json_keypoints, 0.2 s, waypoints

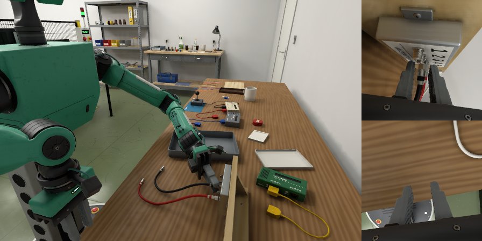R 406 -299 126, 9 0 -100, -5 -100 0, 26. L 655 -39 81, 57 -80 -18, -1 -22 98, 21. Base. Camera 694 -524 511, -26 87 -41, 96 29 0
{"right": {"points": [395.1, -298.7, 245.2, 407.1, -275.8, 125.7, 404.9, -322.0, 125.6]}, "left": {"points": [587.2, 57.8, 101.6, 655.3, -43.1, 100.3, 655.6, -34.2, 60.8]}, "base": [0.0, 0.0, 0.000]}

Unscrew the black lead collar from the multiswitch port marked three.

{"right": {"points": [395.0, -298.7, 245.2, 407.0, -275.9, 125.7, 404.8, -322.1, 125.6]}, "left": {"points": [585.5, 51.1, 118.2, 653.6, -48.0, 99.4, 653.9, -32.5, 62.0]}, "base": [-0.2, 0.1, 0.000]}
